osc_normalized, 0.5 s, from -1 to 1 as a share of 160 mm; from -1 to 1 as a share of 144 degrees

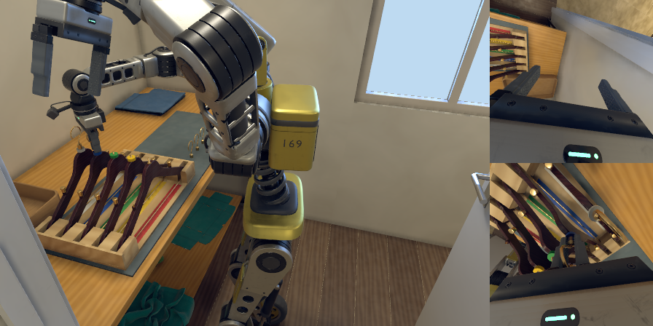R 521 -63 612, 0 0 -100, 70 -72 0, 13. L 301 305 957, 19 35 -92, 12 92 37, 110. Base. Camera -26 798 1166, 8 -83 -56, -99 -10 0

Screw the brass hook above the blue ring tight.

[0.000, 0.000, 0.000, 0.000, 0.000, -0.261, 0.99, 0.000, 0.000, 0.000, 0.000, 0.000, 0.000, -1.00, 0.000, 0.000, 0.000]
